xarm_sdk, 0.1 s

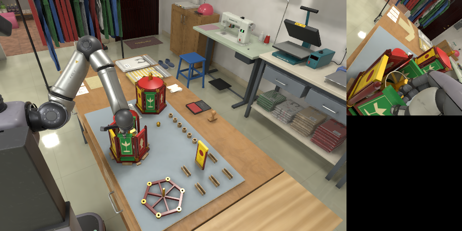R 93 -407 196, -1 3 -100, 98 -19 -1, 7, tips 12 27 105, 19 48 105, 4 47 105, -8 36 47. Base. Camera -678 -357 931, 73 -27 -63, -31 -95 5
arm.set_servo_cartesian([93.3, -407.5, 196.0, -179.3, -1.5, 79.1])
arm.set_gripper_position(79)
arm.move_thumb(11.7, 27.3, 104.7)
arm.move_index(19.2, 48.2, 105.2)
arm.move_middle(4.2, 46.6, 105.0)
arm.move_ring(-8.3, 35.9, 47.1)
base.move(0.0, 0.0, 0.0)

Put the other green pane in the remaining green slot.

arm.set_servo_cartesian([93.5, -407.2, 187.3, -179.3, -1.5, 79.1])
arm.set_gripper_position(0)
arm.move_thumb(10.5, 39.5, 100.8)
arm.move_index(19.3, 44.2, 103.9)
arm.move_middle(4.2, 38.2, 100.6)
arm.move_ring(-8.2, 36.0, 47.0)
base.move(-0.1, -0.1, 0.0)
